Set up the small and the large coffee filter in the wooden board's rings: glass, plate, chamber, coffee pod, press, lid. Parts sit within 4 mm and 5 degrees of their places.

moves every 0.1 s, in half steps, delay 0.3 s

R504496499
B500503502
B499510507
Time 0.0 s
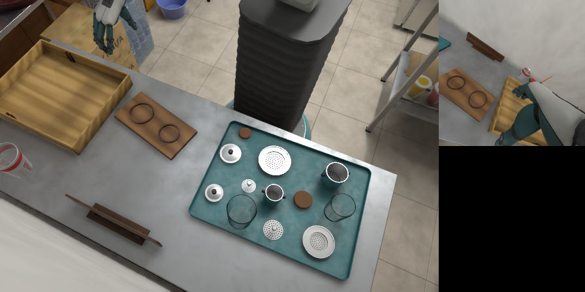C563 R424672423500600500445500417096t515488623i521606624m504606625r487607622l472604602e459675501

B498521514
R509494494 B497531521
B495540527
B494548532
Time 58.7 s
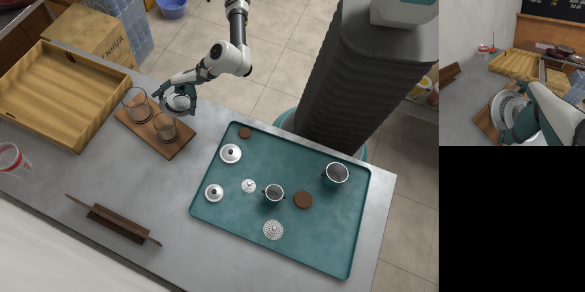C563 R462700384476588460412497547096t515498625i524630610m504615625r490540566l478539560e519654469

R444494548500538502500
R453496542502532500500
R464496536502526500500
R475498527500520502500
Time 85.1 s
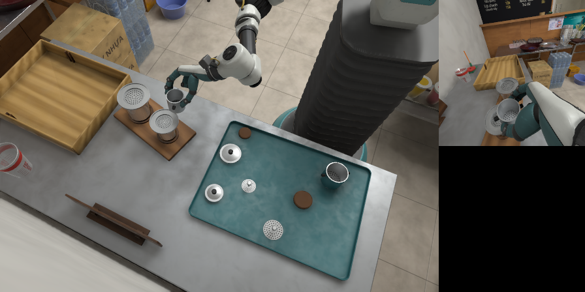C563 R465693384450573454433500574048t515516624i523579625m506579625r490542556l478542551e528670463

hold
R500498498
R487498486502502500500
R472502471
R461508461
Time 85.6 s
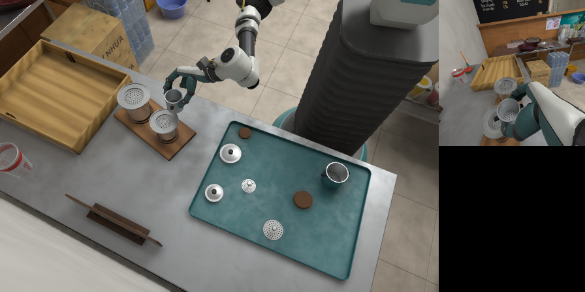C563 R465694384449573455434500575048t515516624i523579625m506579625r490542556l478542551e528671463

R460516461
R469522469
R484524483500498500500
R497518495
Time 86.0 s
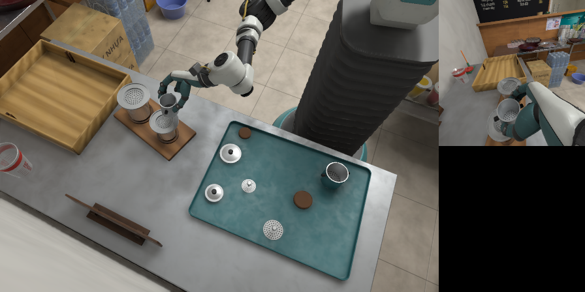C563 R458695379449574456434500575048t515516624i523579625m506579625r490542556l478542551e532677451

R500510500500500500500
R502514502
R502518502
R502512502
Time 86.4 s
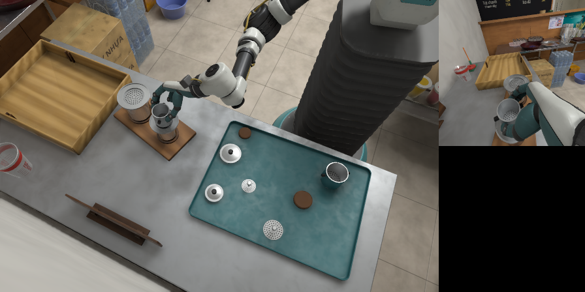C563 R455700375450574456434500575048t515516624i523579625m506579625r490542556l478542551e535679447

hold
hold
Rt500507499i500496500m500496499
Rt500499500i500499500m500499500
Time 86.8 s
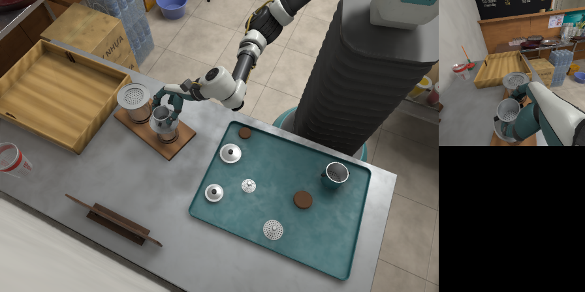C563 R455703375450574456434500575048t515516624i524579625m506579625r490542556l478542551e536680447

Rt500498500i500502500m500502500
Rt500496500i500504500m500505500
Rt500492500i500509500m500509500r500499502l500499501
Ri500507500m500507500r501497503l500500503
Rr500499506l500499504
Rt500499500r500500504
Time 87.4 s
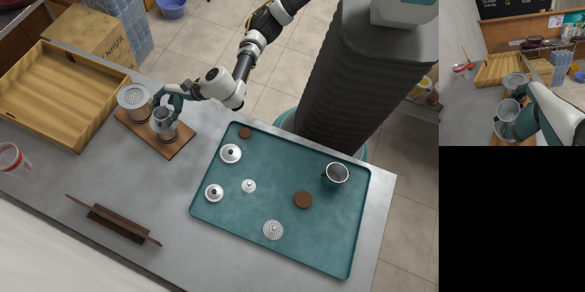C563 R455703376450574456434500575062t515509625i524586626m507586626r490541557l478541552e536680447

Rr500499503l501498504
Rr500500502
Rr500500502l501499503
Rr500500502
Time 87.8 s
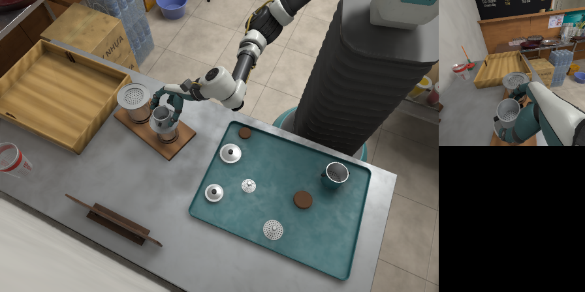C563 R455703376450574456434500575066t515506625i524588625m507588625r490539563l478540557e536680447

Rr500500502
R502492500t500494500i500506500m500506500l500500501
R504470497500498500500t500492500i500508500m500507500r500501501
R507444493500496500500i500506500m500506500
R514420481500488500500
R524410469500478500500
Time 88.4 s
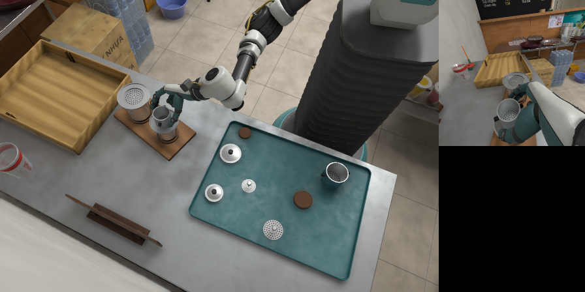C563 R455702375450574456434500575076t515501625i524593626m507593626r490540566l478539559e535680447

R534420456500470500500
R543440451500464500500
R549464447500460500500
R551476451500460500500
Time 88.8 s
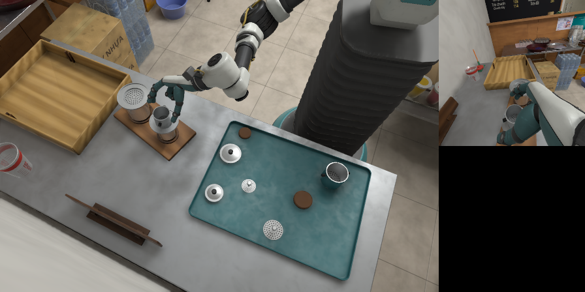C563 R460685368458574448422500563082t515498624i524595626m507595626r490540566l478539560e531675447

R552488455500460500500
R554492456500460500500
R557498458500460500500
R559502460500460500500
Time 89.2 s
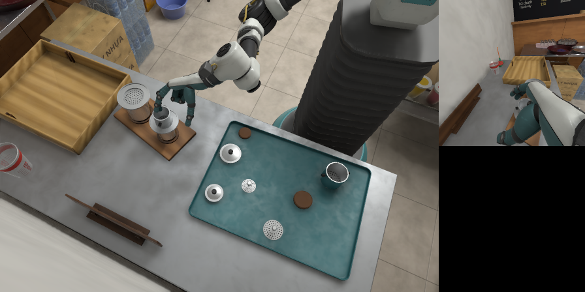C563 R471681357474575439408500539082t515498624i524595626m507595626r490540566l478539560e530674449

R560506463500460500500
R560508465500462500500
R563510467500462500500
R565514467500460500500
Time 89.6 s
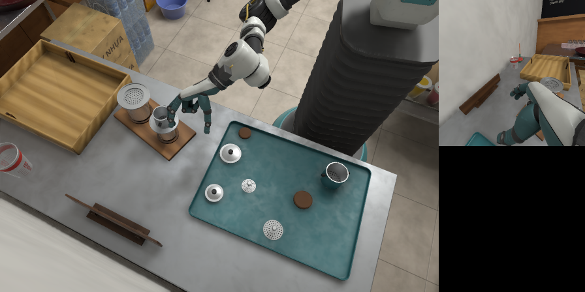C563 R482682350490575434401500515082t515498624i524595626m507595626r490540566l478539560e531675451

R565514469500460500500
R567514470500460500500
R570516474500460500500
R571518476500460500500
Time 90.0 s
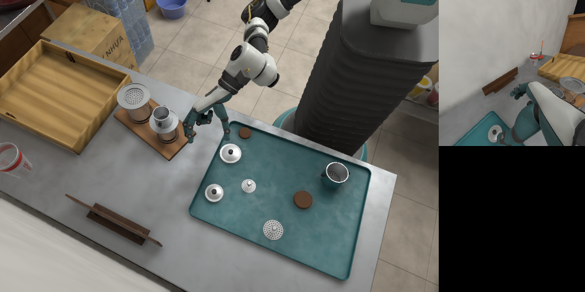C563 R495685343508575434401500488082t515498624i524595626m507595626r490540566l478539560e533678453

R573520477500460500500
R573520479500460500500
R576522481500462500500
R578522480500462500500
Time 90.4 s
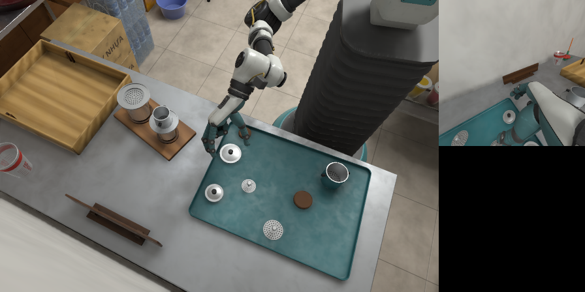C563 R510689338526575439408500461082t515498624i524595626m507595626r490540566l478539560e536681452

R580522482500460500500
R581522486500460500500
R581522488500460500500
R584524489500460500500
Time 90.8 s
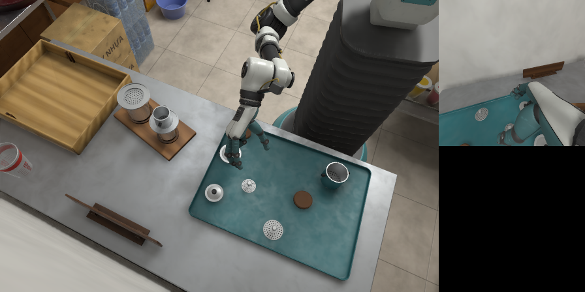C563 R525694335541575449422500437082t515498624i524595626m507595626r490540566l478539560e542686450

R586524491500460500500
R589526494500460500500
R591526496500462500500
R591524498500462500500
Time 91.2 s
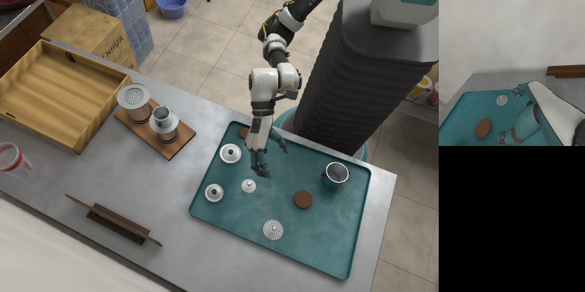C563 R543700333554575462443500418082t515498624i524595626m507595626r490540566l478539560e549691446

R594524501500460500500
R596526503500460500500
R591526506500464500500
R581520508500470502500
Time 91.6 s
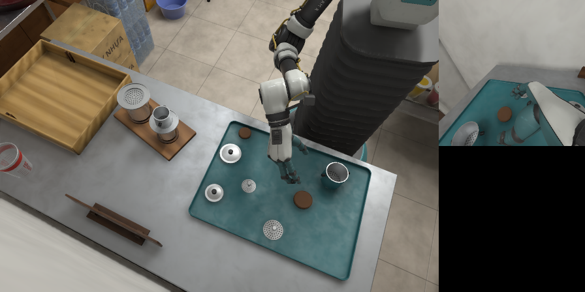C563 R561706333562575478467500406082t515498624i524595626m507595626r490540566l478539560e559696441

R565516509500476502500
R551510508500482500500
R529504504500490500500
R513500502500496500500
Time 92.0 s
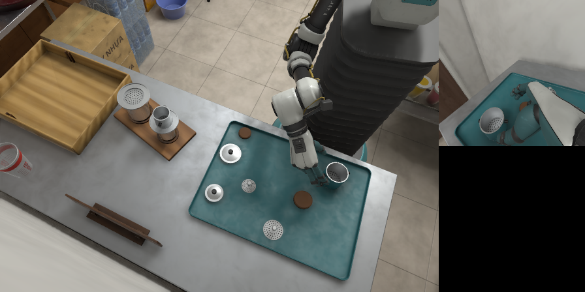C563 R579711335565576493490500400082t515498624i524595626m507595626r490540566l478539560e570699437

hold
hold
hold
R514512499
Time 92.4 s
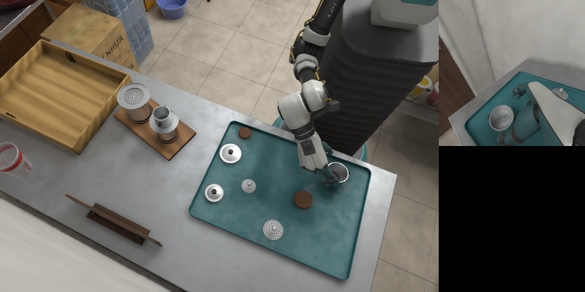C563 R582712335565576495493500400082t515498624i524595626m507595626r490540566l478539560e573700436

R528530498
R534546497
R528548498
R520542498502498500500
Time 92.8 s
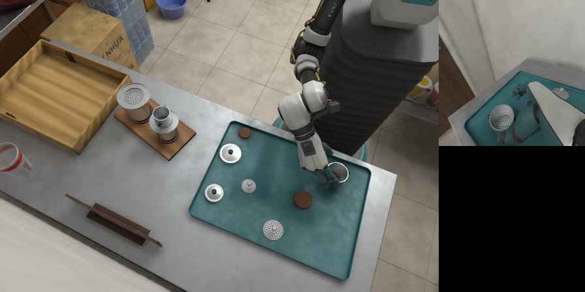C563 R584715335565576495493500400082t515498624i524595626m507595626r490540566l478539560e576700436

R512530500
R506514501
R502504502
hold
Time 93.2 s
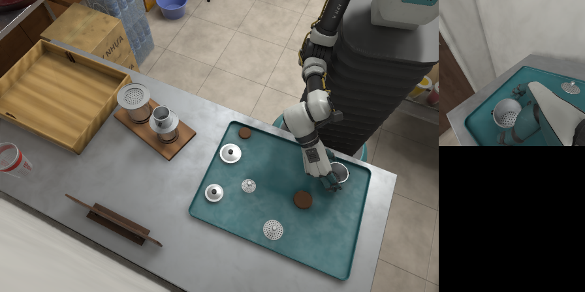C563 R588724335566575497494501400082t515498624i524595626m507595626r490540566l478539560e582701436

hold
hold
Rt500511500i500489500m500488500
hold
Rt500511500i500490500m500490500
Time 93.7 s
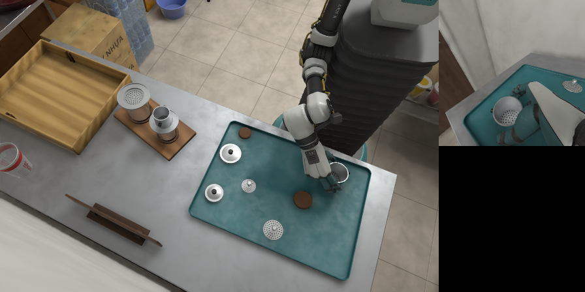C563 R588724335566575497494501400081t515499625i524595626m507595626r490540566l478539560e582701436

Rt500502500i500501500m500500499
Rt500507500i500499500m500498499r500500498l501500498
Rt501513500i499496500m500495499r500500497
R496488499498502500500i499494500r500500497l501500497
R481470498498506500500t501514499i499492500m499491499r500500497
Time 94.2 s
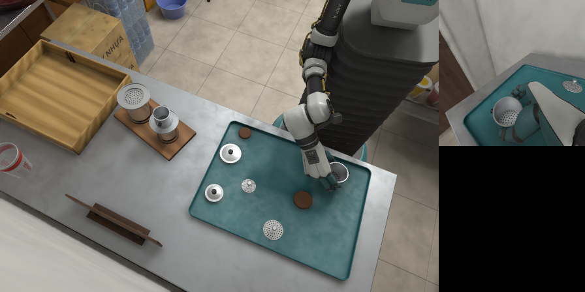C563 R588724335566575497494501400064t515507625i524587626m507586625r490540565l479539559e582701436

R456454495500514500500r500500497l501500497
R429446490500522500500m500492499r500500497
R408446488500530500500r500500497l500500498
R400448490500534500500r500501497l500500498
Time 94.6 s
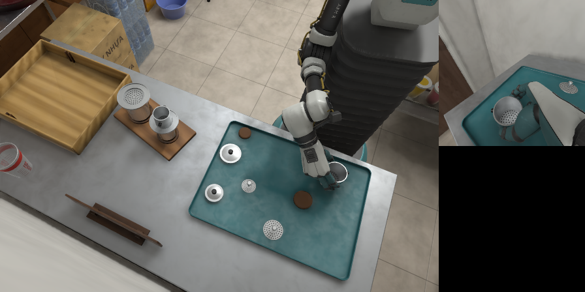C563 R582719334565575492488500401062t515508625i523586626m506585625r490540561l479539555e578701436

R397452494500536500500
R395456497500538500500t500514499r500501498l500501498
R396458501500540502500
R394460503500540502500
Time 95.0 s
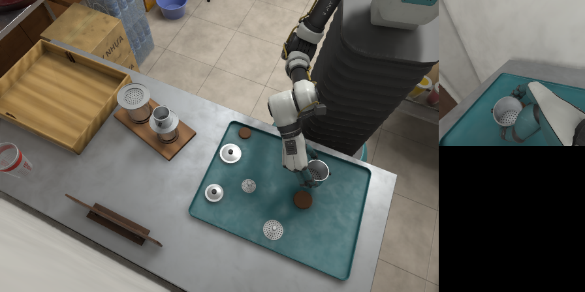C563 R563710331562575479467500405062t515508625i523586626m506585625r490541558l479539553e563697439

R399462506500540500500r499501499l500501499
R402466510500540500500
R405468513500540500500
R407468515500540500500r500502499l500501500
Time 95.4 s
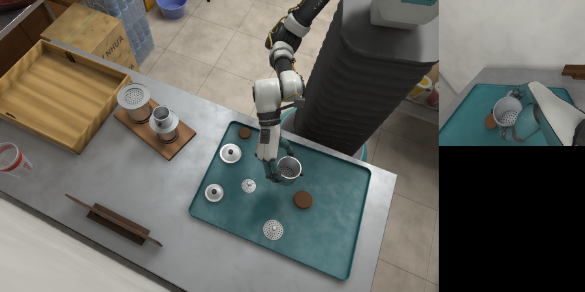C563 R541702331554576463443500418062t515508625i523586626m506585625r490541557l479540552e550691444

R412468518500542500500
R414470519500542502500
R417472523500540502500
R417474525500540500500
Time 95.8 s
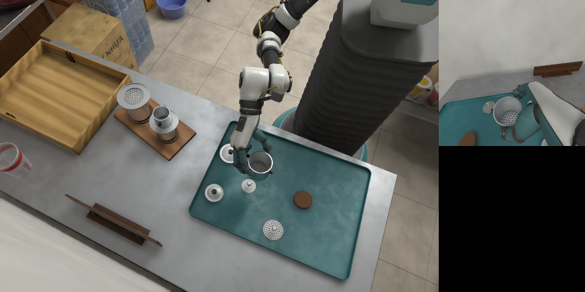C563 R521696333542575449422501437062t515508625i523586626m506585625r490543556l478542551e541685449

R420476526500542500500
R422476528500542500500
R427476531500540502500
R427476533500540502500
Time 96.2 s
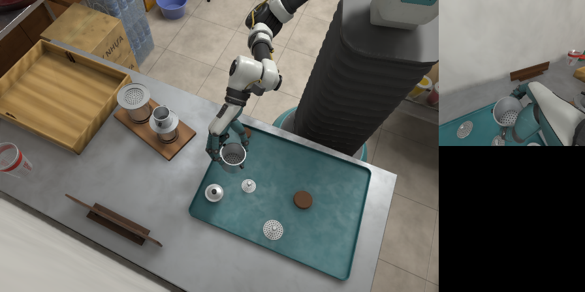C563 R503692338525576440407501462062t515508625i523586626m506585625r490543556l478542551e535680452

R431478534500540500500
R434478538500542500500
R435480540500542500500
R437482541500540502500
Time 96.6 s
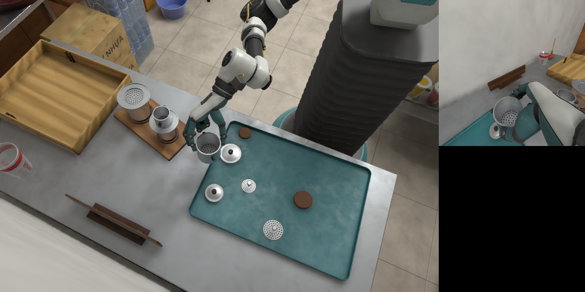C563 R487688344507576435401500489062t515508625i523586626m506585625r490543556l478542551e531675453

R440482545500540502500
R444484548500540500500
R445484550500540500500
R447486551500540500500
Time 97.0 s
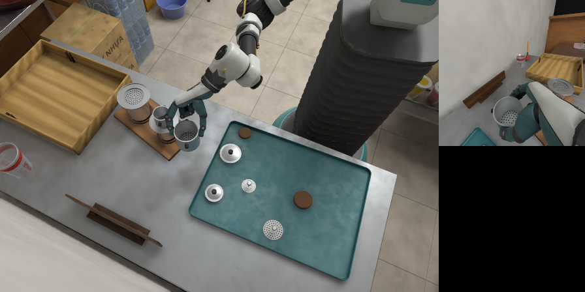C563 R473685353488576436402500518062t515508625i523586626m506585625r490543556l478542551e528672453

R449488553500542500500
R452488555500542502500
R455490558502540502500
R457492562502540500500
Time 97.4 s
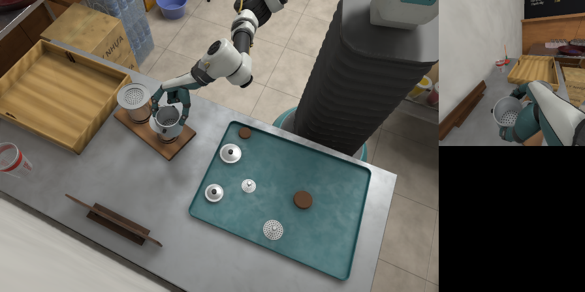C563 R461682363471575441411501545062t514508625i523586626m506585625r490543556l478542551e526669453

R460494565500540500500
R463496569500540500500
R468498572500540500500
R470502573500540500500
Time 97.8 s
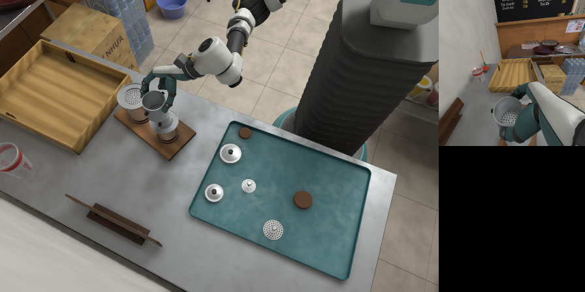C563 R451681376455576452427500568062t515508625i523586626m506585625r490543556l478542551e524666452

R474506575500540500500
R480510571502536500500
R488516562502528500500
R493524546500520500500
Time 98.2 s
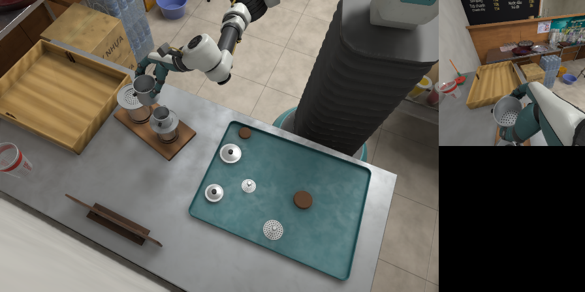C563 R444683391444576466449501586062t514508625i523586626m506585625r490543556l478542551e522663455

R498520529500514502500
R501508514
hold
hold
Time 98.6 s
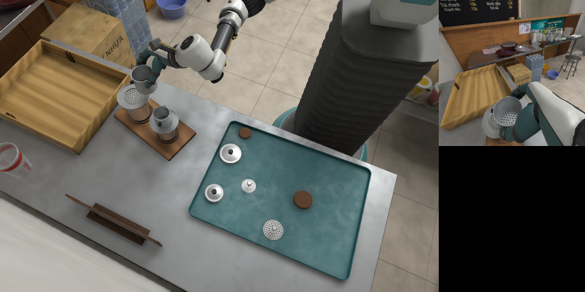C563 R441687401439575476463500593062t514508625i523586626m506585625r490543556l478542551e521662457

hold
hold
R482498493
R462502485498500500500
R451510479
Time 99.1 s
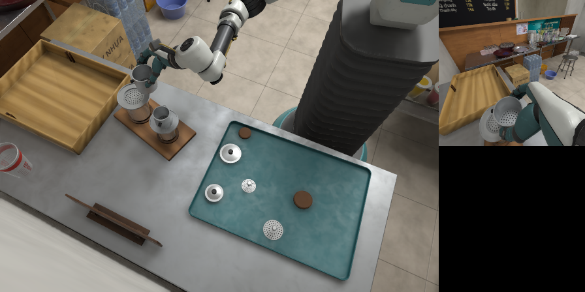C563 R441687402439575477464500593062t514508625i523585626m506585625r490543556l478542551e522662457

R451516479
R464522485
R482522491
R496518499498500502500
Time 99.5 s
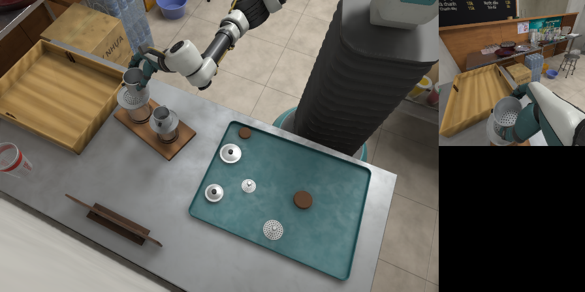C563 R432690398439575476464501593062t514508624i523585626m506585625r490543556l478542551e525666445

R500510502
R503512504
R502514502
R504510499
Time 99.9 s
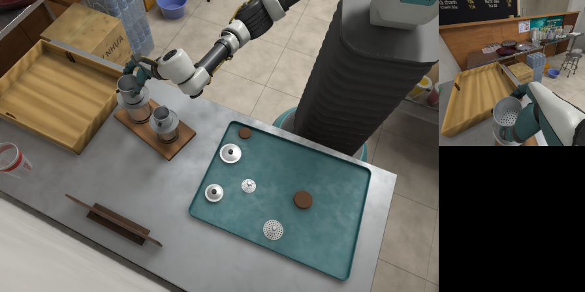C563 R429695397438575476464501593062t514508625i523585626m506585625r490543556l478542551e526668440

hold
R504496499
R504498501
hold
